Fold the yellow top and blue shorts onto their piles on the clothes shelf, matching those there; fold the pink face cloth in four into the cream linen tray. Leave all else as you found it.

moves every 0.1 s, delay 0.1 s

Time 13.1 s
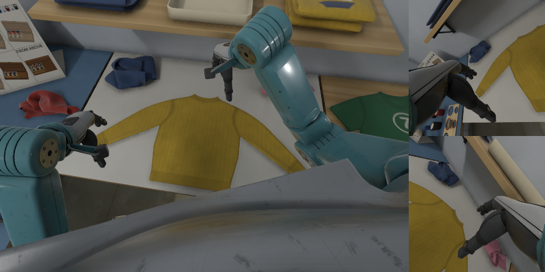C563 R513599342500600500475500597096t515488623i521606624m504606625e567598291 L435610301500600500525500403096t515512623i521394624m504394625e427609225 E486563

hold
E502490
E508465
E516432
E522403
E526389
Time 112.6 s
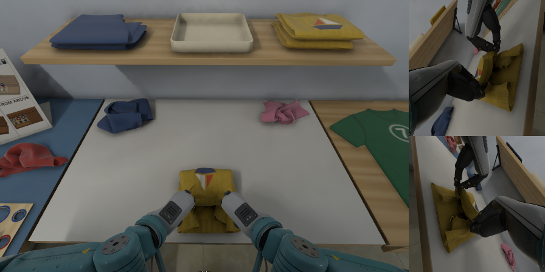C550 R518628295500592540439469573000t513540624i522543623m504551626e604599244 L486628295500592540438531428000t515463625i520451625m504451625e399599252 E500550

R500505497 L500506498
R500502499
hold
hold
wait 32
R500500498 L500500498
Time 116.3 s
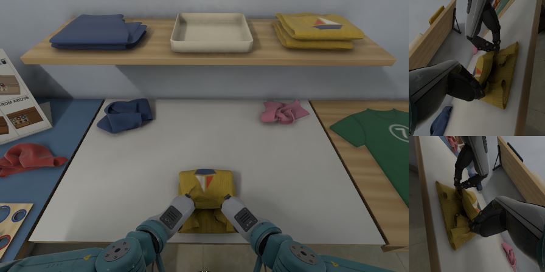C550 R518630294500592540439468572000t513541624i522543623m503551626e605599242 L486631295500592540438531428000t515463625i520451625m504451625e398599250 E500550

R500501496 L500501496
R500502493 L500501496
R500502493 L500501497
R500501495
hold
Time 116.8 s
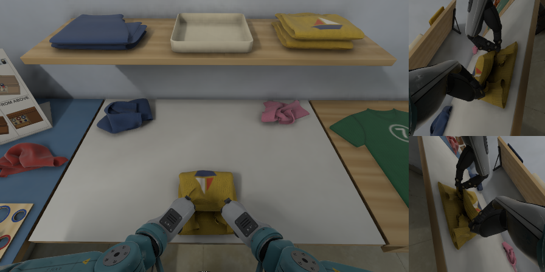C550 R518631291500591540439468572000t513541624i522543623m503551626e605599240 L486631293500592540438531428000t515463625i520452625m504451625e398600249 E500550

hold
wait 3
R500500498t504520492i497492496m501492496 Lt503476491i500514494
R500501497t503510496i499501500m501499498 Lt502486494i501504498m500499498
R500501497t502495499i499513502m501508499 Lt501501498i502491500m500489500
Rt502488500i499519502m501512499 Lt501507499i502485501m500487500
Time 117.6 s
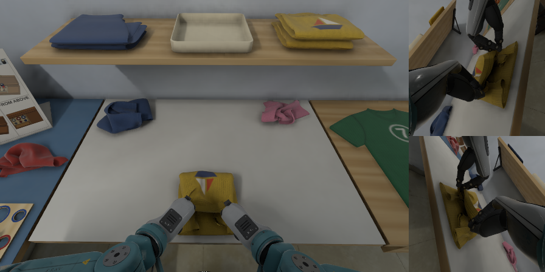C550 R518631290500592540439468572000t513542624i523546624m504553626e605599239 L486631293500592540438531428000t515463625i520451625m504450625e398600248 E500550

Rt502486501i500516501m500512499 Lt501509500i501486499m500486501
Rt501491501i499510501m500506500 Li500490500m500493501
Ri499504500 Lt500503500i500496500m500497500
Rt500500501 Li500499500
hold
Rt500501500
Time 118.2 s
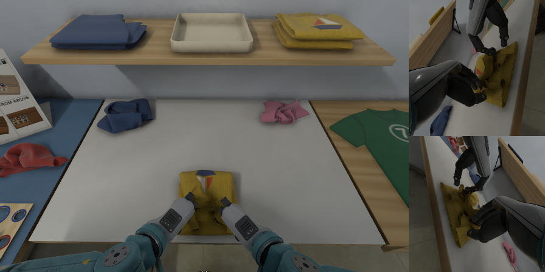C550 R518631290500592540439468572020t515529625i521564625m504565625e605600239 L486631293500592540438531428020t515471624i521436625m504436625e398600248 E500550

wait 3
R499500501497500500500 L500500500497501500500
R499501501494499500500 L501501500494501500500
R498501502492499500500 L501501501492501500500
R498502502491499500500 L502502500492501500500
R498501502491498500500 L502502500492501500500
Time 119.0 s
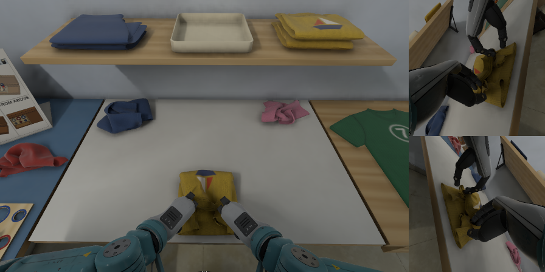C550 R518632290500594534438474574020t515530624i521564625m504565625e604599242 L487631293500594533437526426021t515471624i521436625m504435625e398599251 E500550

R499501501492498499500 L502502500492501500500
R499501502492499499500 L502501500491502500500
R498501502492499500500 L501501500492502500500
L501501500495501500500
R500500500498500500500 Le501498506
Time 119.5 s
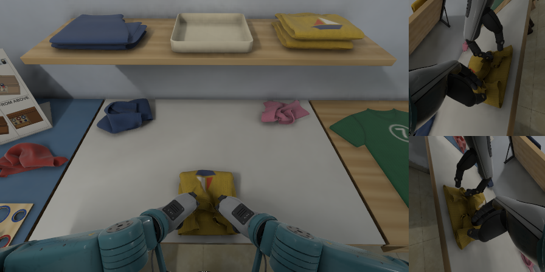C550 R517633290500598519436485576020t515530624i521564625m504564625e603599248 L488632292501598519435515425021t515471624i521436625m504436625e399598255 E500550

hold
hold
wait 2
L500500500
B498500500
B489500500
